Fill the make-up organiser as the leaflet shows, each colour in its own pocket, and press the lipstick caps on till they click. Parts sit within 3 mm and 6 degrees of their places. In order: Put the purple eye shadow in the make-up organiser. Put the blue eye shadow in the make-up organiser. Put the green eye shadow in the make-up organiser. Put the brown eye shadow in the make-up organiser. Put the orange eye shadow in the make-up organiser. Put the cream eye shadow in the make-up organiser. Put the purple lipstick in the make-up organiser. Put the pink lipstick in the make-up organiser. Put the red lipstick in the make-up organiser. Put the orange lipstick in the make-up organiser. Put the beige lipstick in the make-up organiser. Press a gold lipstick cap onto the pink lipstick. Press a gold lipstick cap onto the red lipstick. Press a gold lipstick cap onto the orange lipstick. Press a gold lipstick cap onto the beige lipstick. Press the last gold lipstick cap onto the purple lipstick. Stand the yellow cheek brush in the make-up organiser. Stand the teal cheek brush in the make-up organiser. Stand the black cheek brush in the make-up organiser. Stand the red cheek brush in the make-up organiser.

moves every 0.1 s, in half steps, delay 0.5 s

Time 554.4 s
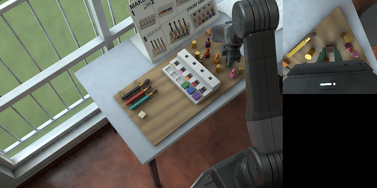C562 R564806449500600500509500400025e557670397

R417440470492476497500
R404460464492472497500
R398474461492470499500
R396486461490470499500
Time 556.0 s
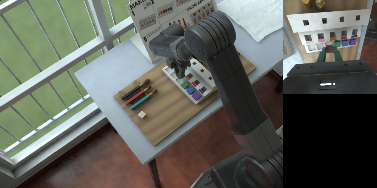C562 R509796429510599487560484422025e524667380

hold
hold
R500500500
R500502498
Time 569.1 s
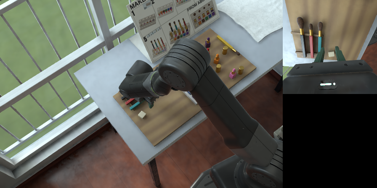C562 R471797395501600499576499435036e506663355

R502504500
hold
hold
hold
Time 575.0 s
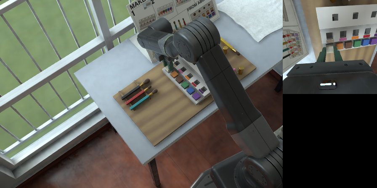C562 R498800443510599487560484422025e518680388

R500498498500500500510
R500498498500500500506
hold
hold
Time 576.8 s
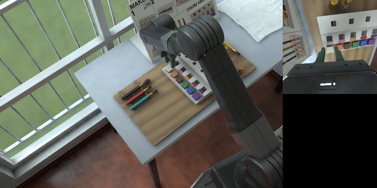C562 R503794448508599489554486417031e523676388

R587486555508530503500
R584490552508528501500
R576494549508524501500
R559498539506520501500
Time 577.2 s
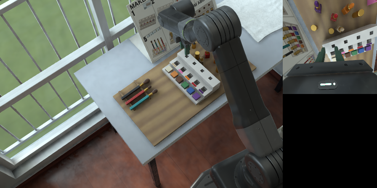C562 R521788461504600493536492407031e535673393

R543502526504516501500
R522508513
R506512503502502500500
R500512498
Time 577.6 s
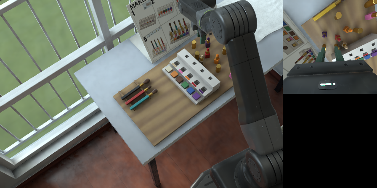C562 R539786472501600498517498401031e545674397

hold
R500502498
hold
hold
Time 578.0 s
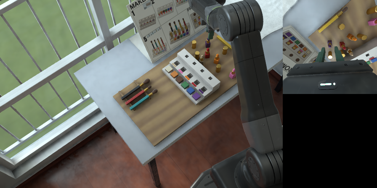C562 R544788476500600500509500400031e548676400

hold
R496500497500496500500
R494506497500494500500
R494524497
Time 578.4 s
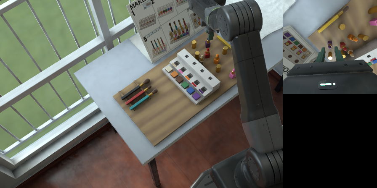C562 R544789476500600500509500400031e548677400

R498540498
R500544498
R500540498
R500532498
R500522498
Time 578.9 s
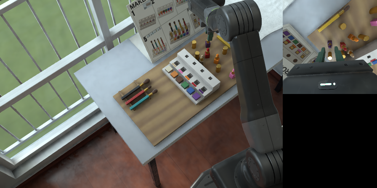C562 R544792476500600500512500401031e548678401

R500512498
R500506498
hold
hold
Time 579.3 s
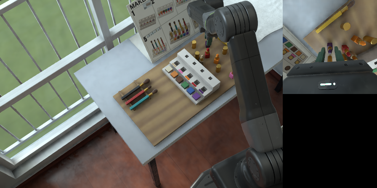C562 R544801476500600500512500401031e547683404

R500498498502498500469
hold
R500498498500500500500
hold
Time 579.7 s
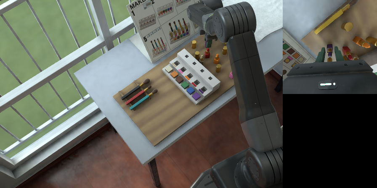C562 R544803476500600500512500401031e546684405

hold
hold
hold
hold
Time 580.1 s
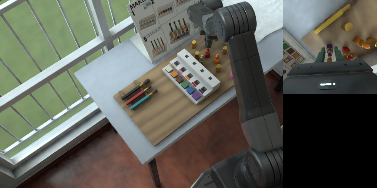C562 R544803476500600500513500401023e547684405

R498478498
R499456496
R498428488500498500500
R496414473500494500500
R492418442500486500500
R486436411500478500500
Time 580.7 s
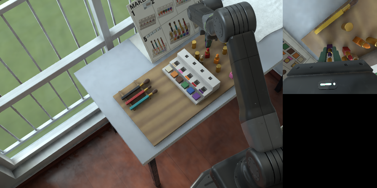C562 R544802476500600500512500401019e547683404

R484456395500474500500
R483472389498472500500
R482486384498472500500
R482496384498472500500
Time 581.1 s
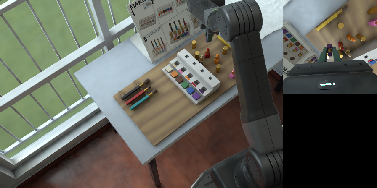C562 R543786470500600500518500402019e548671395

R484506385500472500500
R484516387500474500500
R484530397498476500500
R486544411498478500500
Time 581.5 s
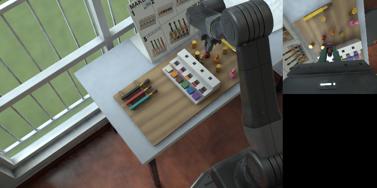C562 R539779446500600501537501407019e547656379

R492548440500484500500
R497544467500492500500
R500534488
R501524496
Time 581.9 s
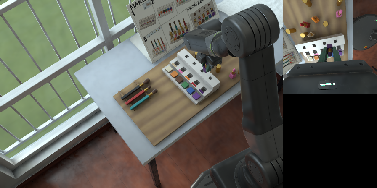C562 R535783423500600500555500416019e545650368

R500512498
hold
R500500498
hold
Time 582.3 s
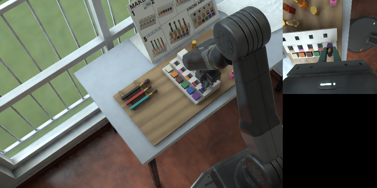C562 R534792414500600500561500421019e540652370

hold
hold
hold
R502502498
R501504496500498502500
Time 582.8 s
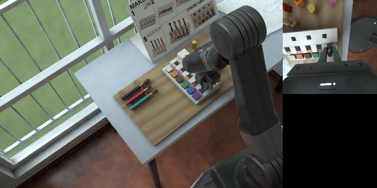C562 R534794414500600500561500420019e539653371

R501506496
R500508498
R502508500
R500508500
R500508498
R500510498
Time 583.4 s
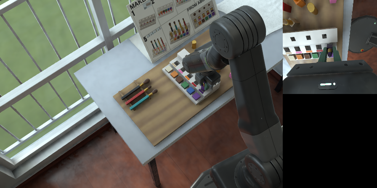C562 R534795414500600500561500421019e539654372

R502508498
R502508498
R500508498
R500508498
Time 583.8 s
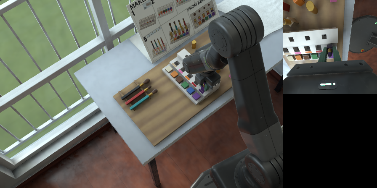C562 R534797414499600500561500421019e538655374

hold
hold
hold
hold
